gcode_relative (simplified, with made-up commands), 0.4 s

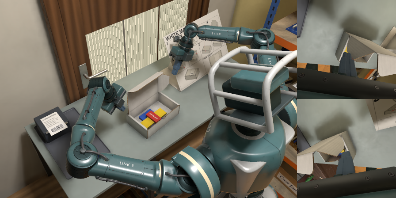R 524 -167 175, -4 43 -90, -8 -90 -42, 0. L 491 160 172, 5 -43 -90, 25 -87 43, 0. Base. Camera -208 584 1059, 54 -44 -72, -63 -78 1

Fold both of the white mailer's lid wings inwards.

T1 G91 G1 X17.7 Y15.4 Z4.3 A-0.1 B1.1 C-1.9 S0.2
T2 G91 G1 X19.5 Y-6.2 Z4.1 A0.0 B1.2 C2.3 S0.1
